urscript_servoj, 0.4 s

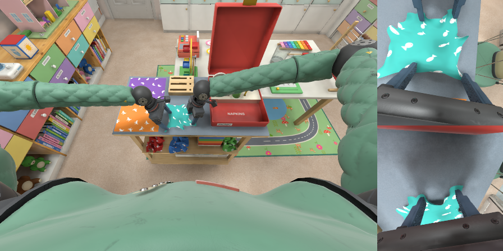R joints 79 36 -111 119 72 -58 -18, 559 -16 775, -6 22 -97, -97 -26 0, 64. L joints 69 53 -103 123 -106 49 -26, 542 115 776, -5 -44 -90, -100 10 0, 97. Torso joints 711. Base. Head 0 60. Camera 125 1 1453, 49 0 -87, 0 -100 0
servoj([1.3781, 0.6203, -1.9435, 2.0687, 1.2537, -1.0098, -0.3183]) # right
rq_move(106) # right
servoj([1.2017, 0.9330, -1.7894, 2.1513, -1.8547, 0.8544, -0.4542]) # left
rq_move(30) # left
set_torso([0.711])
set_base([0.000, 0.000, 0.0000])
set_head([-0.0002, 1.0513])

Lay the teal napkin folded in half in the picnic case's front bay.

servoj([1.3704, 0.6326, -1.9482, 2.0777, 1.2247, -1.0227, -0.2570]) # right
rq_move(93) # right
servoj([1.2003, 0.9333, -1.7958, 2.1489, -1.8842, 0.8729, -0.4276]) # left
rq_move(23) # left
set_torso([0.709])
set_base([0.000, 0.000, 0.0002])
